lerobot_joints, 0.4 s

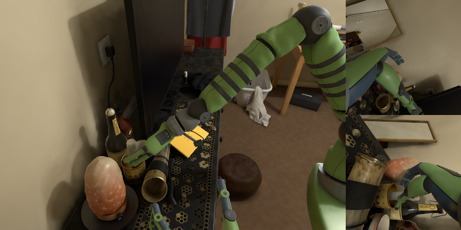R joints -15 34 -2 105 -20 -15 -56, 765 -61 132, 71 -14 -69, 34 92 18, 55, tips 15 6 146, 23 76 144, 6 76 144. L joints -1 5 -7 146 -27 -63 89, 564 174 300, 58 -81 12, -81 -58 2, 118, tips 15 27 141, 23 -110 144, 6 -110 144. Torso joints 404. Camera 545 422 680, 16 -78 -60, -98 -19 -1
{"right_j1.pos": -15.2, "right_j2.pos": 34.2, "right_j3.pos": -1.8, "right_j4.pos": 104.6, "right_j5.pos": -19.9, "right_j6.pos": -14.9, "right_j7.pos": -56.0, "right_grip.pos": 47, "right_thumb_x.pos": 14.9, "right_thumb_y.pos": 5.7, "right_thumb_z.pos": 145.8, "right_index_x.pos": 23.3, "right_index_y.pos": 75.6, "right_index_z.pos": 144.0, "right_middle_x.pos": 6.3, "right_middle_y.pos": 75.7, "right_middle_z.pos": 143.7, "left_j1.pos": -1.4, "left_j2.pos": 4.5, "left_j3.pos": -6.9, "left_j4.pos": 146.3, "left_j5.pos": -26.7, "left_j6.pos": -62.6, "left_j7.pos": 89.2, "left_grip.pos": 100, "left_thumb_x.pos": 15.1, "left_thumb_y.pos": 27.5, "left_thumb_z.pos": 140.9, "left_index_x.pos": 23.2, "left_index_y.pos": -110.2, "left_index_z.pos": 143.8, "left_middle_x.pos": 6.1, "left_middle_y.pos": -110.3, "left_middle_z.pos": 143.7, "t1.pos": 404.4}

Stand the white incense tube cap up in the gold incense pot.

{"right_j1.pos": -26.8, "right_j2.pos": 24.8, "right_j3.pos": -9.4, "right_j4.pos": 114.8, "right_j5.pos": -11.3, "right_j6.pos": -15.0, "right_j7.pos": -59.3, "right_grip.pos": 47, "right_thumb_x.pos": 15.0, "right_thumb_y.pos": 5.0, "right_thumb_z.pos": 146.1, "right_index_x.pos": 23.3, "right_index_y.pos": 75.8, "right_index_z.pos": 144.0, "right_middle_x.pos": 6.5, "right_middle_y.pos": 75.1, "right_middle_z.pos": 143.8, "left_j1.pos": -1.4, "left_j2.pos": 4.5, "left_j3.pos": -6.9, "left_j4.pos": 146.2, "left_j5.pos": -26.7, "left_j6.pos": -62.6, "left_j7.pos": 89.2, "left_grip.pos": 100, "left_thumb_x.pos": 15.1, "left_thumb_y.pos": 27.5, "left_thumb_z.pos": 140.9, "left_index_x.pos": 23.2, "left_index_y.pos": -110.2, "left_index_z.pos": 143.8, "left_middle_x.pos": 6.1, "left_middle_y.pos": -110.3, "left_middle_z.pos": 143.7, "t1.pos": 404.4}
